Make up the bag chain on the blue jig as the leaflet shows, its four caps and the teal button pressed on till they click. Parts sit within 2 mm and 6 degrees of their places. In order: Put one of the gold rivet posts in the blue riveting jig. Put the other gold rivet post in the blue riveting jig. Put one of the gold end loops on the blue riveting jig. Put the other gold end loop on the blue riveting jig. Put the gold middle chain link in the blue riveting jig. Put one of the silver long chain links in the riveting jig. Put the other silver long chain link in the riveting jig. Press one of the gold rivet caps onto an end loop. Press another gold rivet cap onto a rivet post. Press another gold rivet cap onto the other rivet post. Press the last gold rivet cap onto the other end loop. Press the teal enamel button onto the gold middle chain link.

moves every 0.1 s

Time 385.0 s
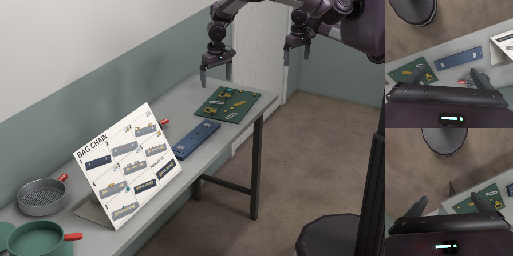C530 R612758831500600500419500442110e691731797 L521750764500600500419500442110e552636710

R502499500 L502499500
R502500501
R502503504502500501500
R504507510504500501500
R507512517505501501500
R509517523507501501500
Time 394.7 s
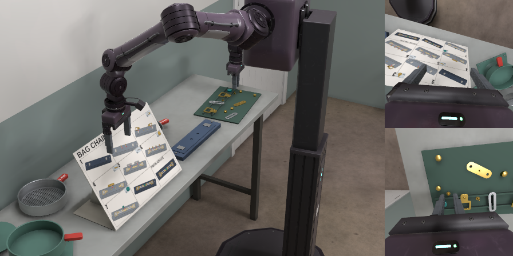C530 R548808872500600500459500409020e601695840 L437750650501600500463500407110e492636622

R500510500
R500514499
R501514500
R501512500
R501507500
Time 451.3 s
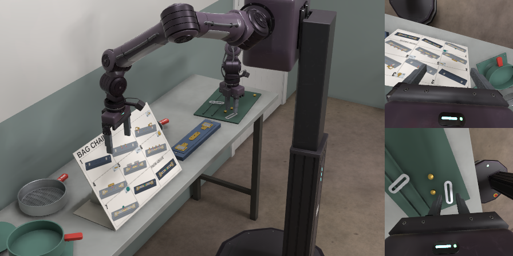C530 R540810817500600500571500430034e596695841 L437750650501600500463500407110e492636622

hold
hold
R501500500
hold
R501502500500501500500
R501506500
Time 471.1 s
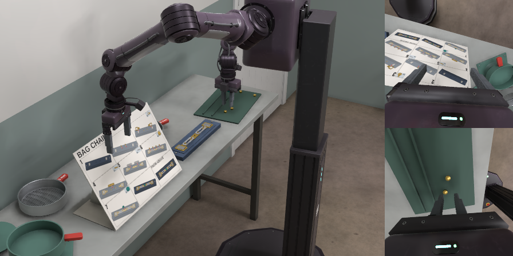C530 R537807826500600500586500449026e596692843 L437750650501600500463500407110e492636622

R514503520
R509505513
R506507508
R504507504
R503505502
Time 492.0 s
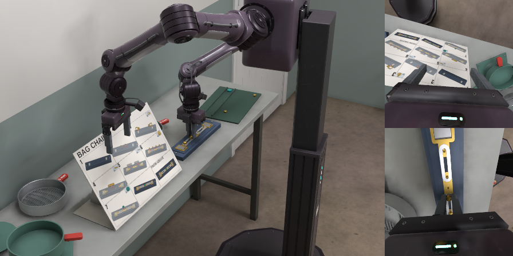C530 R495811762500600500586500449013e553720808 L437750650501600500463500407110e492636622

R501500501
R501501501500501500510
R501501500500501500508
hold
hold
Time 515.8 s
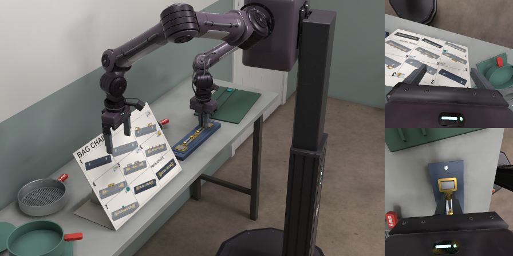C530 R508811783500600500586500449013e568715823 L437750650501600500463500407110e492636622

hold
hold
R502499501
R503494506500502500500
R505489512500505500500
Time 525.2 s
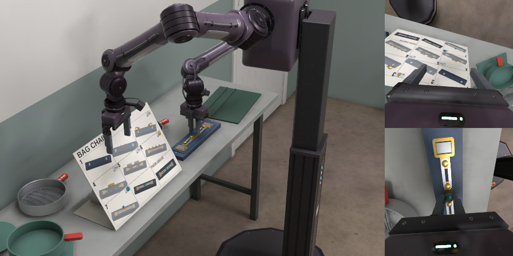C530 R499809767500600500586500449021e555718813 L437750650501600500463500407110e492636622

hold
hold
R502500500
hold
hold
R501500501
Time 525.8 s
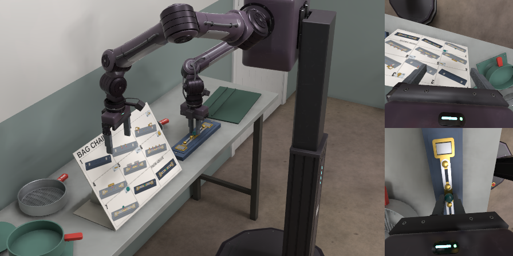C530 R499809767500600500586500449021e555718813 L437750650501600500463500407110e492636622

R501502501
R501503501
R501503500
R501504500
R502505500
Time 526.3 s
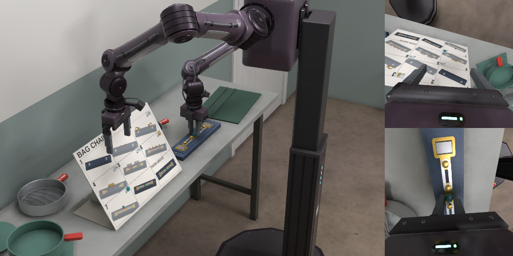C530 R499811767500600500586500449021e555718812 L437750650501600500463500407110e492636622

R502505500
R502505500
R502506500
R502506500
hold
hold
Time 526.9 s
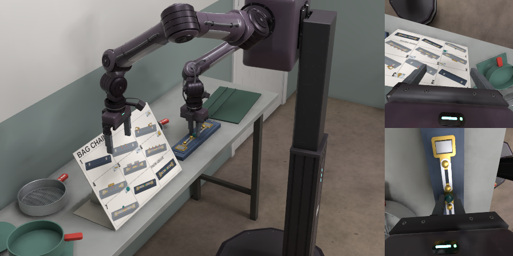C530 R499812767500600500586500449021e555718812 L437750650501600500463500407110e492636622

hold
R502505501
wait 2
R502501501
R502498501
hold
R501498500
R502498500
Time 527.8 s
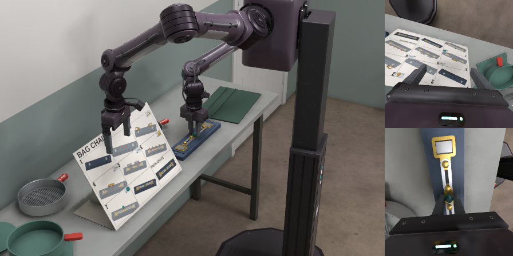C530 R499812767500600500586500449021e555718812 L437750650501600500463500407110e492636622

hold
hold
hold
hold
hold
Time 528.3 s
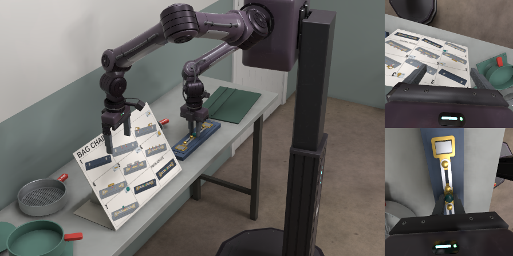C530 R499812767500600500586500449021e556718812 L437750650501600500463500407110e492636622

hold
R501500500
R501501500500500500510
R501500500500500500508
hold
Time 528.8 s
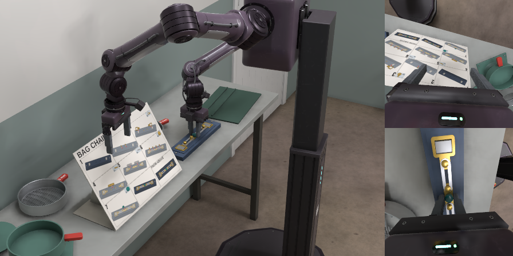C530 R499812767500600500586500449030e555718812 L437750650501600500463500407110e492636622

R501500501
R501499501
R502491501
R502482500
R505474497
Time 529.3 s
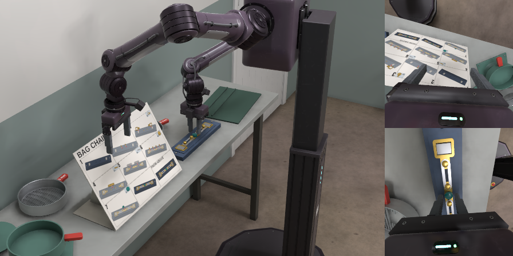C530 R499808767500600500586500449029e556718813 L437750650501600500463500407110e492636622

R510470493
R518468486e495495504
R525468480e488489506
R526473479e485488505
R523481481e483487503
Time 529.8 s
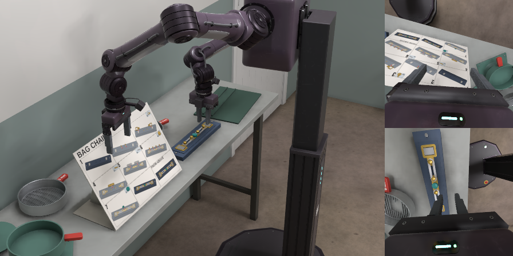C530 R509791757499600500586500449029e553714817 L437750650501600500463500407110e492636622

R517488487e484488502
R510493493e489491501
R505497497e494496500
hold
hold
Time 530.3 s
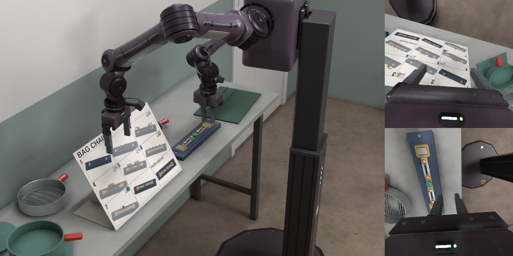C530 R513788754500600500586500449029e549710818 L437750650501600500463500407110e492636622

hold
hold
hold
hold
R502500501
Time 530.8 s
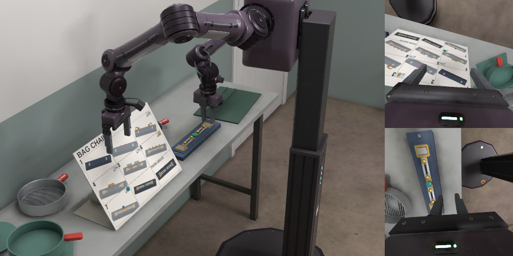C530 R513788754500600500586500449029e549710818 L437750650501600500463500407110e492636622

hold
hold
hold
hold
hold
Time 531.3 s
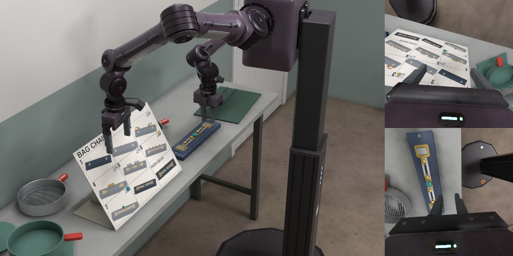C530 R513788754500600500586500449029e549710818 L437750650501600500463500407110e492636622

done
